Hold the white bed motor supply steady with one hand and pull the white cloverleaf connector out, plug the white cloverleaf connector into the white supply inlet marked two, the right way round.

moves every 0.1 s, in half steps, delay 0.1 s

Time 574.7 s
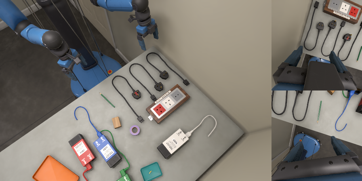C567 R414693356514599491461498408094e344662405 L509693399521596479432499427094e437662458

hold
B501500500
B504500501
L500500500 B508500502
B512500502
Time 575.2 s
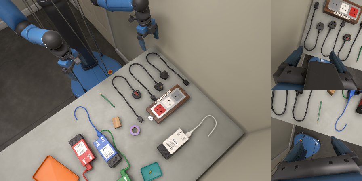C567 R415692355514599491461497408094e346662403 L510692398521595479432499427094e438662457

B516500503
B520499504
B524499505
B527500506
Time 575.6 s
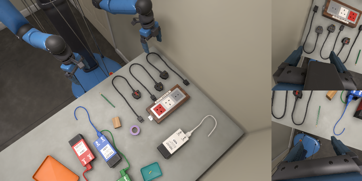C567 R420693348514599491462498407094e350662395 L515693392521596480433499426094e442662450

B529500506
B531499506
B534499507
B536500507
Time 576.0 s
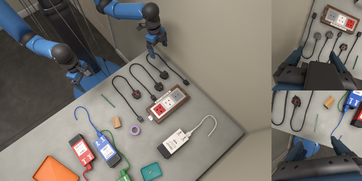C567 R430693337515599492464498407094e358662383 L523693382522596480434499425094e449662439

B537500507
B537499508
B538499508
B539500508
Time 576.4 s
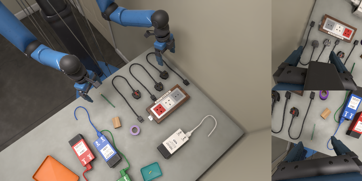C567 R441693323515599492466498406094e368662368 L533693371522596481436499423094e458662427

B538500508
B537499508
B536499507
B535500507
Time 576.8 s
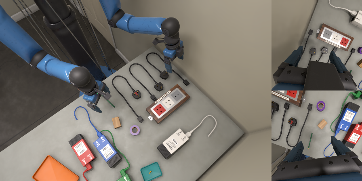C567 R451693312515599493468498405094e376662357 L542693362523596481438499422094e465662417

B532500506
B530499506
B527499506
B524500505
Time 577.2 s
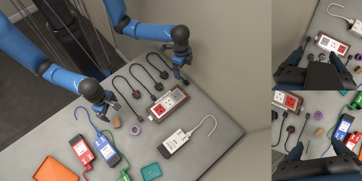C567 R462693300515599493471498404094e387662342 L552693352523596482439499420094e474662404

B521500504
R498498502 B518500503
B513500503
B509500502
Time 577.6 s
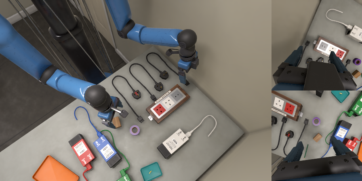C567 R468693294515599493472498404094e393662335 L557693347523596482440499420094e479662398

B506500501
hold
hold
R513492494502492500500 L501492486500514502460
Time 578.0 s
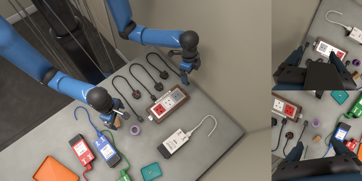C567 R468693293515599493472498404094e394662334 L558693346523596482440499420094e480662397

R532484484504482497500 L504488467503530504460
R552476472505474495500 L509484448503544506460
R565472466507468495500 L511478435503556508464
R573468463507464493500 L511474427501566508500
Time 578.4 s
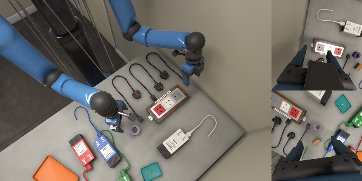C567 R479688288519598500490502400094e404659327 L559689336513597478418498443057e489659390

R576464460506464491500 L511472423497570507500
R577462462508462488500 L508468421495572507500
R577462462506462487500 L507468424493572505500
R576462460505464485500 L509468423489570504500
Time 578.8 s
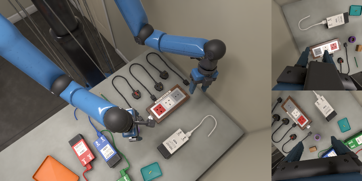C567 R496680279525596512520507402094e419650315 L561683318494596473400492495050e503651379

R576462460505466483500 L510468421487568504500
R578462460505468481500 L510468421485568505500
R578462460503468481500 L511470423482566503500
R573462463503472481500 L510470429480562503500
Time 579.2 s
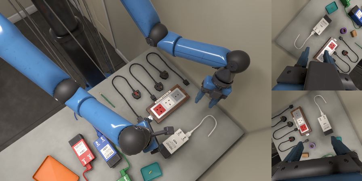C567 R513672270532592523546506411094e432636303 L563676301475592471412491547050e516638366

R565466466503476481500 L509472435478556504500
R552472472501480484500 L507476446480544502500
R539478481500484488500 L505480460484534501500
R526486487499490492500 L502488477490522500500
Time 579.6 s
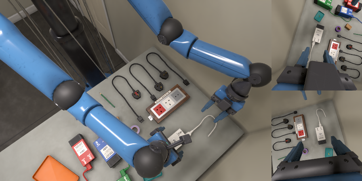C567 R526666264538587530560502420094e440622295 L565671288462587469435498576050e525623357

R513492494 L500492488494510499500
R504496499500500498500
L502498500500500500500
R500500500
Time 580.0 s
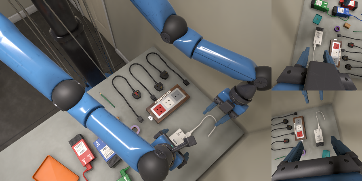C567 R527665263539587531562500421094e441620294 L565670287461587469439500579050e527620356

hold
hold
hold
R498504502 L498504500
